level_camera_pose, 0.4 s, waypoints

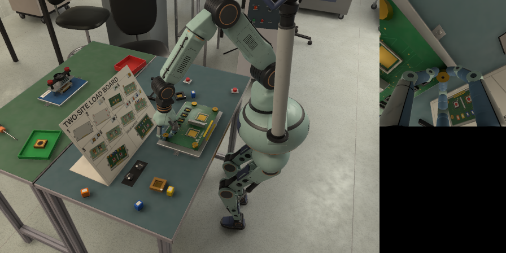R -97 940 947, 0 100 1, -100 0 0, 19, tips 0 -17 146, 15 8 146, -16 9 146. Base. Camera 987, 0 68 73, 100 -1 0
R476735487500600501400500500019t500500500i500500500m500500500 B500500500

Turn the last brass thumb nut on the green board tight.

R476735487500600500442500581004t500521488i473487481m527481480
